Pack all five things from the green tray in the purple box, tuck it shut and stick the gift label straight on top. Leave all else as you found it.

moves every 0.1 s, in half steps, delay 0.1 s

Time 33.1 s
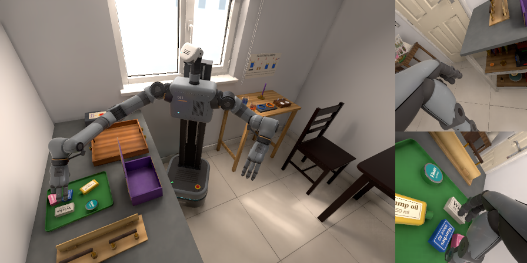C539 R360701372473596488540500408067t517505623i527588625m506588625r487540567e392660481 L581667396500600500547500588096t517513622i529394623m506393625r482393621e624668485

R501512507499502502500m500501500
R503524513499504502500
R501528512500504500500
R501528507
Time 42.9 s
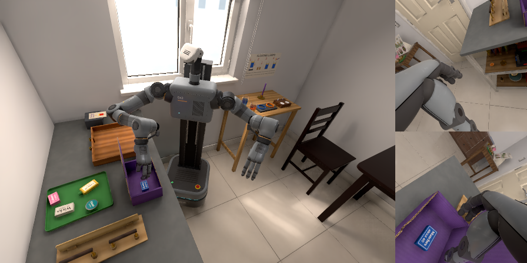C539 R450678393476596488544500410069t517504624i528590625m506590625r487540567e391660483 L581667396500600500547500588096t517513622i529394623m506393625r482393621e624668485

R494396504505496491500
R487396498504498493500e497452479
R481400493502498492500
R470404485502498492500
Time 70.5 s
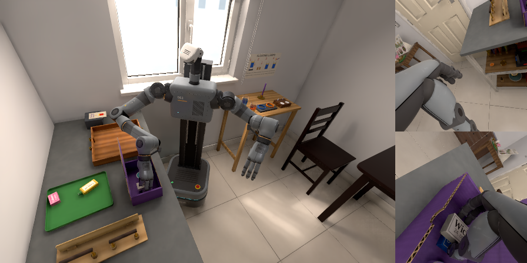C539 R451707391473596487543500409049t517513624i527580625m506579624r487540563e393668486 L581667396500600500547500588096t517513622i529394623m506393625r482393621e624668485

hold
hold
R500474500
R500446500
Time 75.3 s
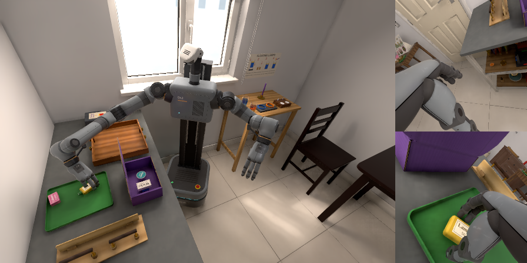C539 R381709390500600500583500444059t517509624i527584625m506585624r487540566e392662483 L581667396500600500547500588096t517513622i529394623m506393625r482393621e624668485

Rt500504500i500498500m500497500
Rt500510500i499492500m500492500
Rt500513500i499489500m500488500
Rt500511500i499488500m500488500
Rt500502500i500499500m500498500
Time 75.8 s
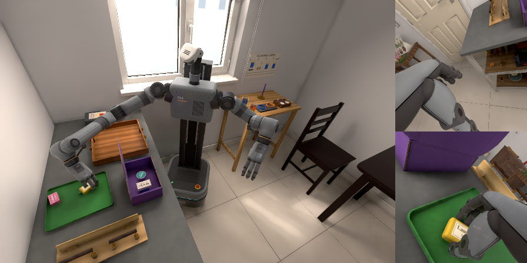C539 R381709390500600500583500444041t517518624i526576625m506577625r487540566e392662482 L581667396500600500547500588096t517513622i529394623m506393625r482393621e624668485

Rt500506499i500500499m500499499r500500498
R500498500t501509498i500499499m500498498r500500497
R500484500t500508499m500497499
R500468500t500508499i500494500m500494499r500500497
R500454500r500500497
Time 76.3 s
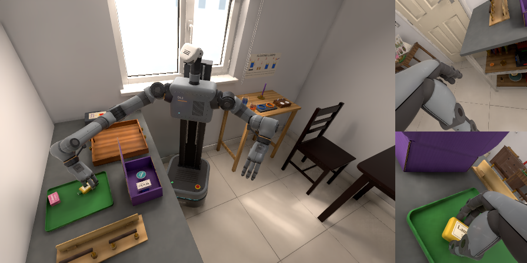C539 R381708390500600500583500444040t517520623i526577625m506577624r487540564e392662483 L581667396500600500547500588096t517513622i529394623m506393625r482393621e624668485

R502450501
R502458501t501509499r500500497e491480504
R500472500
R498486499
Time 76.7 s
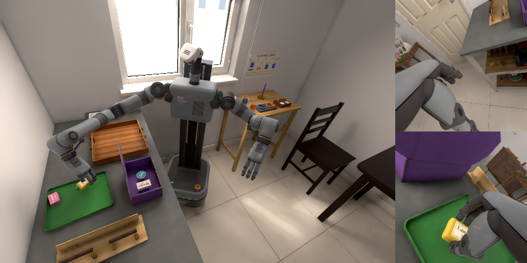C539 R381698390500600500583500444040t517519624i526575625m506576625r487540561e390658483 L581667396500600500547500588096t517513622i529394623m506393625r482393621e624668485

R500496500i500496499r500501498
hold
hold
R500486522502502496500r500501499
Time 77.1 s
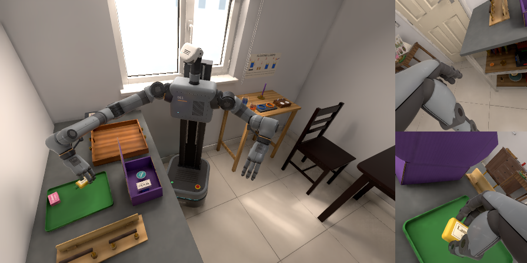C539 R381697390500600500583500444040t517519624i526575625m506576625r487541558e390657483 L581667396500600500547500588096t517513622i529394623m506393625r482393621e624668485

R498472548505504494500
R497460572510506494500
R498456589511506492500
R503454596513504491500
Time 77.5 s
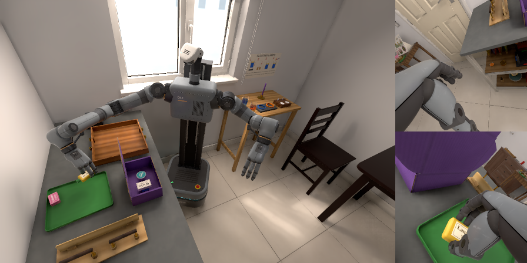C539 R381692399503600504581500442040t517519624i526575625m506576625r487542557e386656492 L581667396500600500547500588096t517513622i529394623m506393625r482393621e624668485

R507458596515500492500
R516460598515498492500
R523464597514496494500
R532468597515492497500e491468576
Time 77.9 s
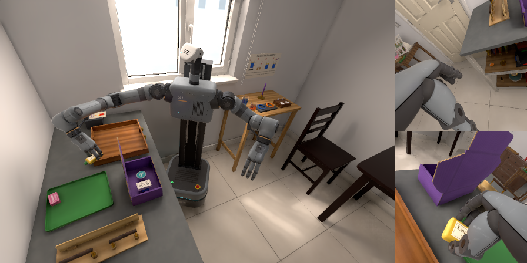C539 R383683420509599513580501441040t517519624i526575625m506576625r487542557e381652509 L581667396500600500547500588096t517513622i529394623m506393625r482393621e624668485

R542472593515488497500
R558476585514486498500
R568480579512484499500
R580484568510484503500
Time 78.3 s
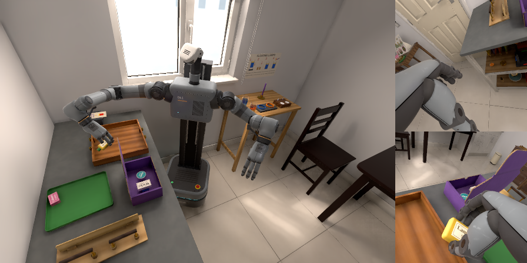C539 R392676441508597523585506447040t517519624i526575625m506576625r487542557e380647525 L581667396500600500547500588096t517513622i529394623m506393625r482393621e624668485

R592488553509486505500
R602492534507490504500
R605496515504494504500
R605502493500498504500e493478483
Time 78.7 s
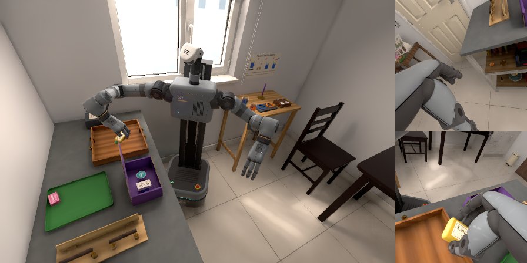C539 R411674453502595530589512457040t517519624i526575625m506576625r487542557e381648531 L581667396500600500547500588096t517513622i529394623m506393625r482393621e624668485

R602506471496504504500e490462466
R592512450493512505500
R578518434490520506500
R561522423486526506500
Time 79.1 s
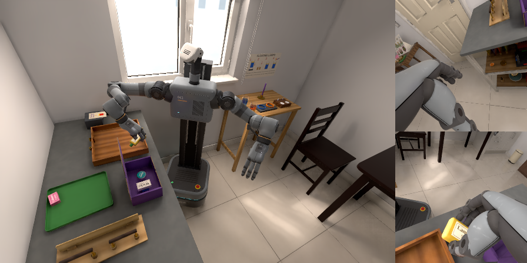C539 R432675448498596528588515454040t517519624i526575625m506576625r487542557e379641524 L581667396500600500547500588096t517513622i529394623m506393625r482393621e624668485

R546524418482530504500
R532524420480534503500
R521524423481534502500
R516524429481534502500
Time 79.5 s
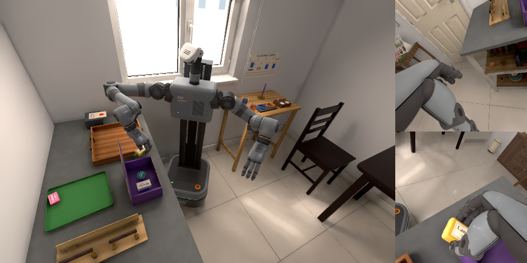C539 R443681431498598519575514435040t517519624i526575625m506576625r487542557e378638512 L581667396500600500547500588096t517513622i529394623m506393625r482393621e624668485

R509524433483534503500
R506524436483536503500
R501524440483534503500
R499520453484526501500
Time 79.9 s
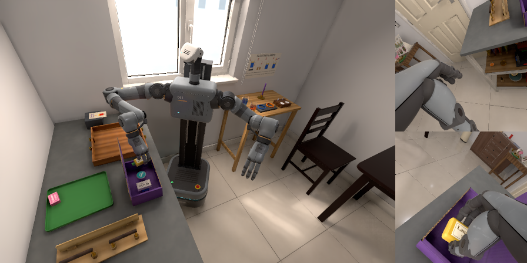C539 R446686416500600508556506417040t517519624i526575625m506576625r487542557e380646506 L581667396500600500547500588096t517513622i529394623m506393625r482393621e624668485

R500514464488520501500
R501506480493512501500
hold
hold
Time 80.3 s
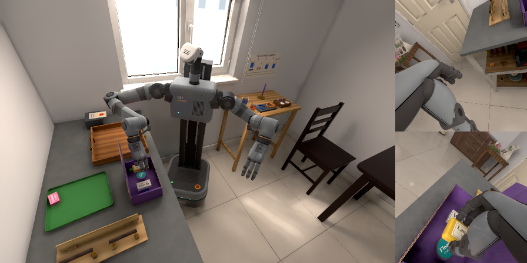C539 R446689408500600500543500410040t517519624i526575625m506576625r487542557e381651503 L581667396500600500547500588096t517513622i529394623m506393625r482393621e624668485

hold
R490520497499498502500
R482542495501496503500
R486554497502496501500
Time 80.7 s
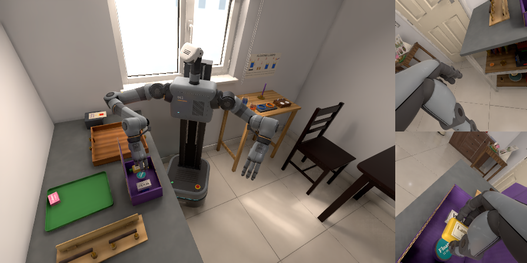C539 R445690408500600499543499410040t517519624i526575625m506576625r487542557e381652503 L581667396500600500547500588096t517513622i529394623m506393625r482393621e624668485

R494556499
R499548502
R500534500
R500524500
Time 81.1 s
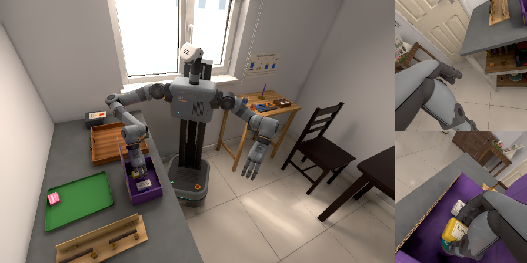C539 R443702408500600500545500411040t517519624i526575625m506576625r487542557e382656504 L581667396500600500547500588096t517513622i529394623m506393625r482393621e624668485

R500522500t501507499i500497500m500496499r500501499
R500514500t500502500i500499500m500499500r500501500
R499510502t500499500i500501500m500501500r500499500
Rt500499500i500502500m500502500r500499501
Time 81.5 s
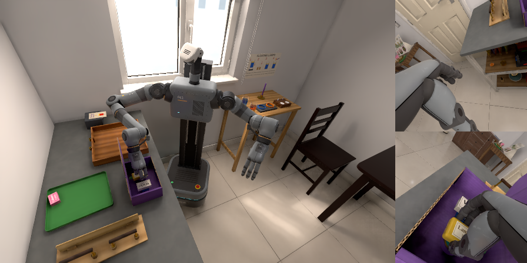C539 R443706407499600499545500411040t517519624i526575625m506576624r486543556e383658505 L581667396500600500547500588096t517513622i529394623m506393625r482393621e624668485

Rt500498500i500502500m500502500
Rt500498500i500503500m500503500
Rt500494500i500505500m500505500r500500501
Rt500495500i500504500m500503500r500499505
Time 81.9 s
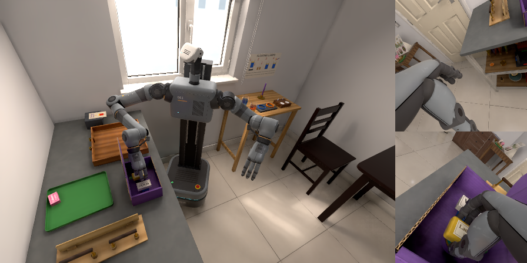C539 R443707408499600500545500411045t517516624i526578625m506578624r487542557e383658505 L581667396500600500547500588096t517513622i529394623m506393625r482393621e624668485

Rr500498506
Rt500499500r500499506
Rr500500504
Rr500500503
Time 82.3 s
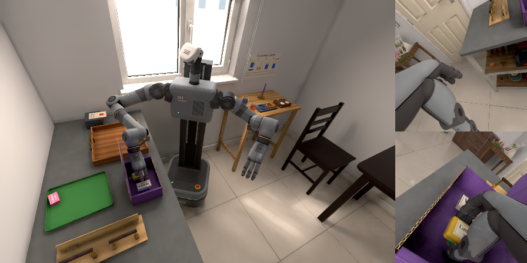C539 R443707408499600500545500411053t517512624i527582625m506581624r487540563e383658505 L581667396500600500547500588096t517513622i529394623m506393625r482393621e624668485

hold
hold
R500472500r500500501
R500442500t500501500
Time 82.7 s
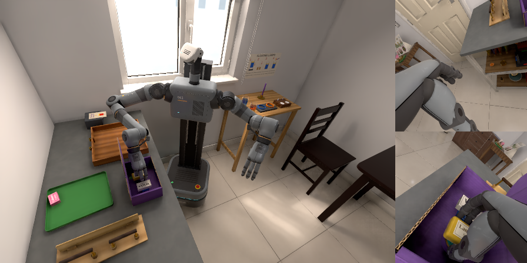C539 R443706408499600500545500410053t517512624i527582625m506581624r487540566e383658505 L581667396500600500547500588096t517513622i529394623m506393625r482393621e624668485

R502416501i500499500
R502400501498500499500
R502392501496498500500
R501390503493498501500
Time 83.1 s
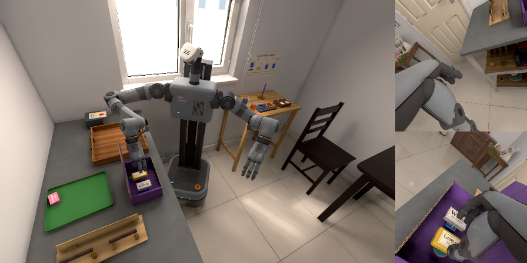C539 R443687408500600499545499411052t517512624i527581625m506581624r487540567e381651504 L581667396500600500547500588096t517513622i529394623m506393625r482393621e624668485

R496390503492500503500
R491390504492502503500
R487390504491504500500
R479394501491508500500
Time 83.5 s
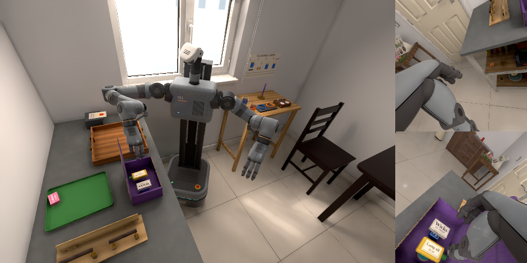C539 R442660409498600491544493410052t517512624i527581625m506581624r487540567e379638504 L581667396500600500547500588096t517513622i529394623m506393625r482393621e624668485

R464400495494510499500
R448406492494512499500
R431422485494518499500
R415438477495522497500
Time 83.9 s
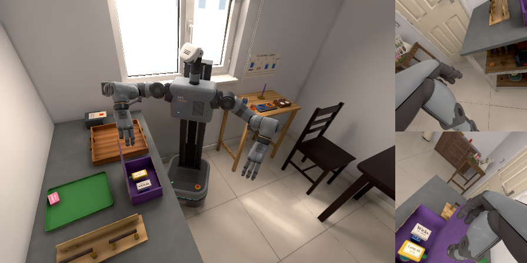C539 R433641407498599487537488408052t517512624i527581625m506581624r487540567e379633505 L581667396500600500547500588096t517513622i529394623m506393625r482393621e624668485

R404460472496524496500
R400482467497526496500
R397500464497530496500e500492509
R398512462500532496500
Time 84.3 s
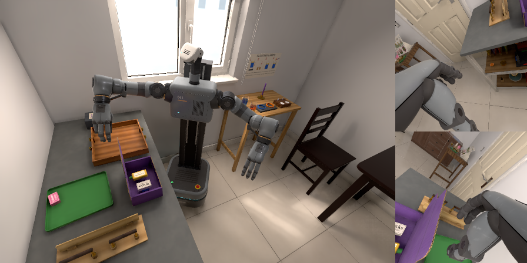C539 R413634401499599484518485403052t517512624i527581625m506581624r487540567e379630508 L581667396500600500547500588096t517513622i529394623m506393625r482393621e624668485

R401524461500534496500
R405534461500536496500
R408544460500536496500
R412550462502538496500
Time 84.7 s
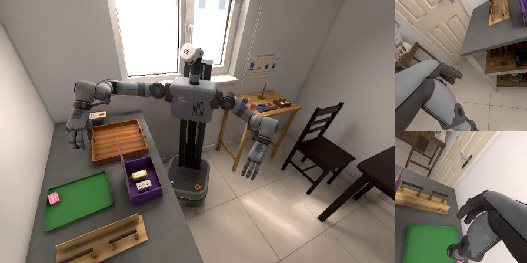C539 R391640392499599485492485401052t517512624i527581625m506581624r487540567e379631507 L581667396500600500547500588096t517513622i529394623m506393625r482393621e624668485

R418560463504538496500
R423566461504536496500
R427574463504536497500
R430578465505536498500
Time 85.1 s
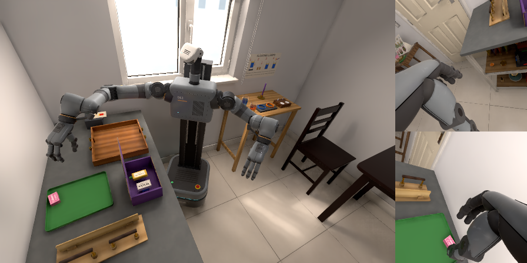C539 R373653384500599489465489407052t517512624i527581625m506581624r487540567e380636500 L581667396500600500547500588096t517513622i529394623m506393625r482393621e624668485

R437584466505534498500
R443588467505532498500
R449594467507532499500
R455594470507530499500
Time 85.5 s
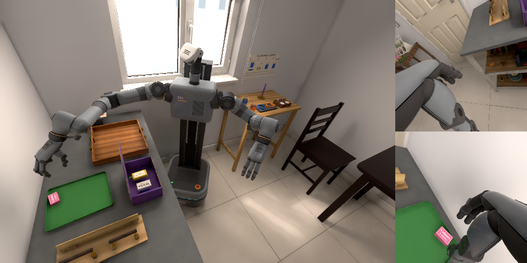C539 R359671377501600494442495419052t517512624i527581625m506581624r487540567e383644490 L581667396500600500547500588096t517513622i529394623m506393625r482393621e624668485

R462594474506528501500
R467586477506524501500
R478568482504518502500
R487548487504512502500
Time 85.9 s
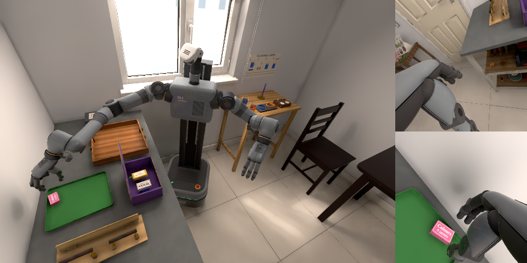C539 R350691372501600499426500432052t517512624i527581625m506581624r487540567e391652477 L581667396500600500547500588096t517513622i529394623m506393625r482393621e624668485

R496524494502506501500
R501506498499502502500
hold
hold
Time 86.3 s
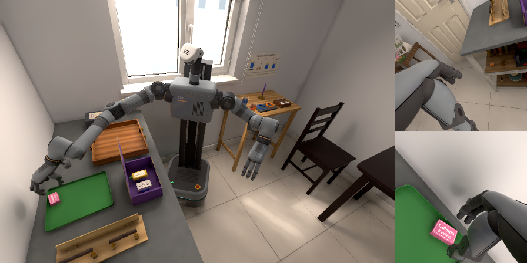C539 R349695371500600500424500435052t517512624i527581625m506581624r487540567e393653475 L581667396500600500547500588096t517513622i529394623m506393625r482393621e624668485

R503518495500498500500
R506536492500496500500
R506542492e507510495
R505538494500498500500e506508496
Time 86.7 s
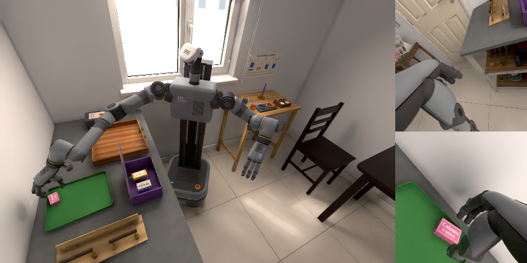C539 R350700370500600500426500433052t517512624i527581625m506581624r487540567e394654474 L581667396500600500547500588096t517513622i529394623m506393625r482393621e624668485

R504530497
R503524499
hold
R500504500
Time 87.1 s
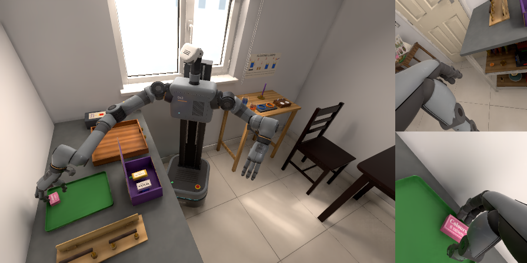C539 R351706369500600500426500433052t517512624i527581625m506581624r487540567e395656474 L581667396500600500547500588096t517513622i529394623m506393625r482393621e624668485

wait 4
R500502500
hold
R502502501
R506502505
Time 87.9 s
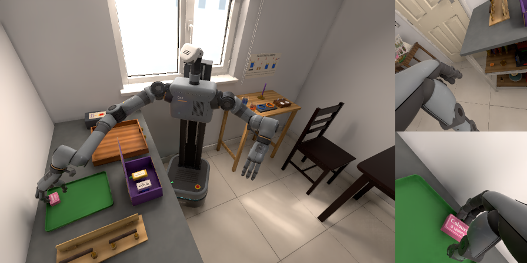C539 R351706369500600500426500433052t517512624i527581625m506581624r487540567e395656473 L581667396500600500547500588096t517513622i529394623m506393625r482393621e624668485

R511502510
R512502511
R512504511
R514504512
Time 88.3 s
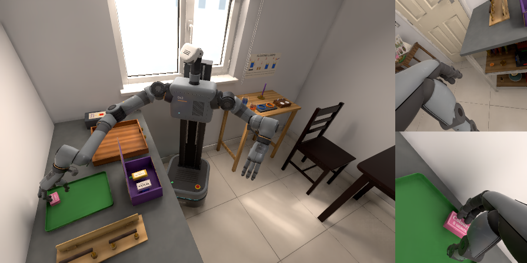C539 R353707371500600500426500433052t517512624i527581625m506581624r487540567e393658477 L581667396500600500547500588096t517513622i529394623m506393625r482393621e624668485

R514504512
R514504512
R512504511
R507504508
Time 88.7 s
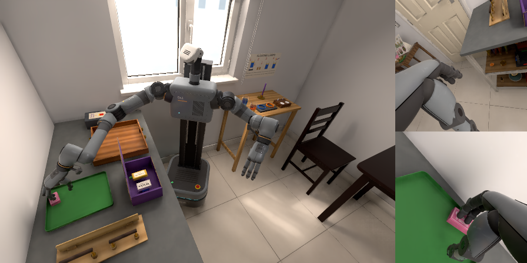C539 R355707373500600499426499433053t517512624i527582625m506581624r487540567e392658480 L581667396500600500547500588096t517513622i529394623m506393625r482393621e624668485

hold
Ri500498500
hold
R498498499
R497486496505498503500
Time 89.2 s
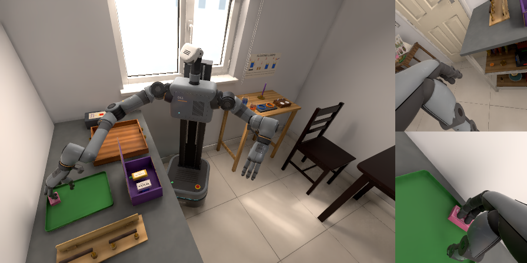C539 R356707374500600499426499433052t517512624i527582625m506581624r487540567e391658481 L581667396500600500547500588096t517513622i529394623m506393625r482393621e624668485

R496476491511498505500
R493472487515500510500i500501500
R494476486517500515500
R493482487516500517500
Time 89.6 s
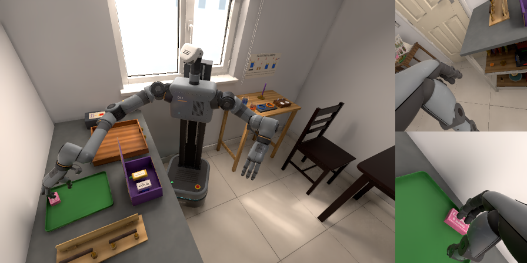C539 R355702373494600508426501432052t517512624i527581625m506581624r487540567e394655474 L581667396500600500547500588096t517513622i529394623m506393625r482393621e624668485

R496488491512500511500
R497492496506500505500
hold
hold
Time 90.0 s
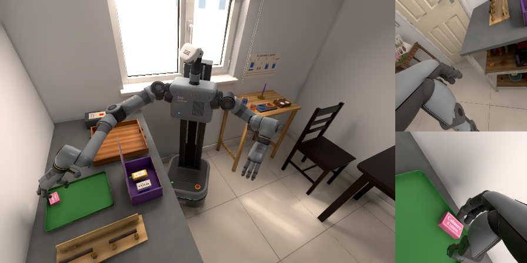C539 R354700371487598515426501432052t517513624i527581625m506581624r487540567e397654470 L581667396500600500547500588096t517513622i529394623m506393625r482393621e624668485

hold
R504486502494498495500
R504472504488496489500
R493466501484500487500
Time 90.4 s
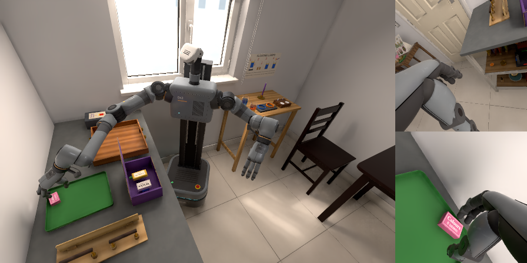C539 R354699371488598514427501432052t517513624i527581625m506581624r487540567e396654471 L581667396500600500547500588096t517513622i529394623m506393625r482393621e624668485

R481470493482502486500
R480490490486502488500
R484510492491500491500
R491514495496498496500
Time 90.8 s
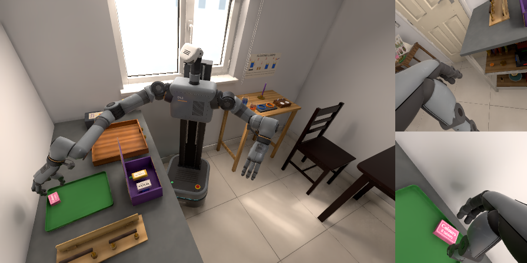C539 R352693370498600502427500432052t517513624i527581625m506581624r487540567e393652474 L581667396500600500547500588096t517513622i529394623m506393625r482393621e624668485

R498504499
hold
hold
R500518500500502500500
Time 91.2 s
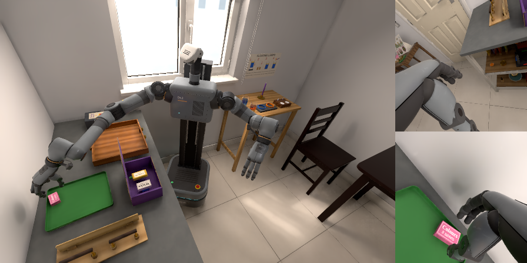C539 R351695369500600500427500431052t517513624i527581625m506581624r487540567e393653474 L581667396500600500547500588096t517513622i529394623m506393625r482393621e624668485

R499534502
R501540503
R500534500
R500528500
